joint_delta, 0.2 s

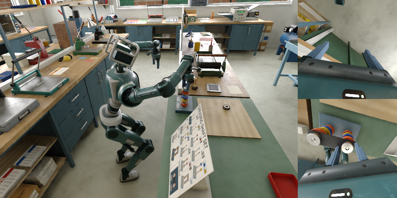R joints 134 50 -110 94 -62 103 41, 438 -274 192, 0 0 -100, 1 -100 0, 45. L joints 138 55 -117 103 -62 98 -137, 412 284 161, 0 0 -100, 0 100 0, 110. Torso joints 267. Base. Camera -134 -1245 807, 24 81 -54, 95 -31 -4

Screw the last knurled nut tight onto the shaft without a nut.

R480504529500490512242500 L500500500500500500500500 B500500500
